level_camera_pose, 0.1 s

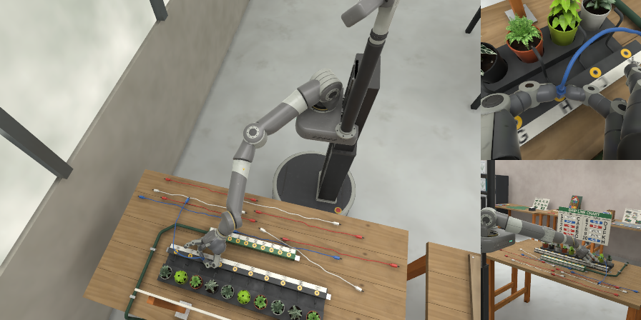R -318 1489 324, -57 68 -46, -63 0 78, 7, tips 0 -17 157, 30 100 174, 0 14 159, -30 100 174. Base. Camera 1547, -8 86 50, 100 9 0
R421872331443568454437500578007t500500500i500500500m500500500r500500500 B500500500

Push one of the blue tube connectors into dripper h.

R421874331443568454437500578000t500515492i500497501m500476484r500497501
